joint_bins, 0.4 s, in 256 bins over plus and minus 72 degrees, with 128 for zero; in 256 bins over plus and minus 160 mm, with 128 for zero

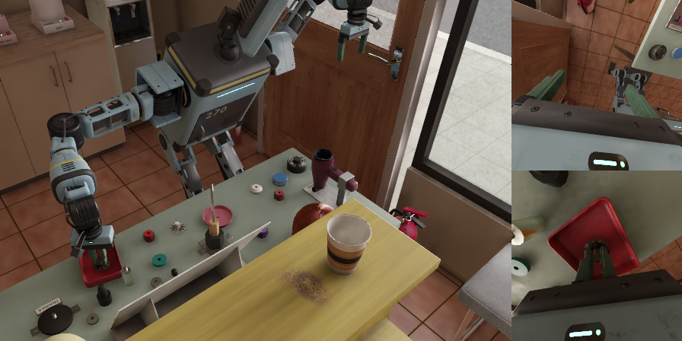R joints 105 94 -85 84 93 -80 -157, 372 -667 831, 0 1 -100, -56 -83 -1, 14. L joints 48 129 6 111 134 -97 20, 327 425 1156, 0 0 -100, 0 -100 0, 110. Torso joints 362. Base. Camera 1335 -890 1900, -59 50 -63, 64 77 2

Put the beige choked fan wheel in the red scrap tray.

127 127 127 127 128 130 128 0 128 128 128 128 128 128 128 255 128 128 128 128
